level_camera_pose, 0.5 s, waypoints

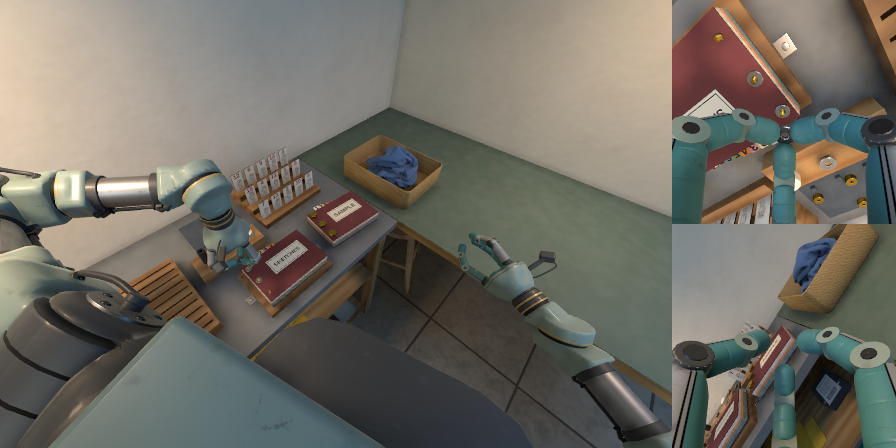R 332 505 383, -39 2 92, 10 99 2, 26, tips 0 -21 146, 18 10 146, -18 11 146. L -231 529 347, 0 100 1, -77 0 -63, 11, tips 0 14 132, 11 -6 133, -12 -7 133. Base. Head 28 48. Camera 646, 0 75 66, 100 0 0
R583626346461502592510599502026t500500500i500500500m500500500 L442632337500600501423500437011t500500500i500500500m500500500 B500500500 E500500

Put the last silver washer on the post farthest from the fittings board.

Rt500499499 L459640324500600500421500439000t500498498i496502497m505503497
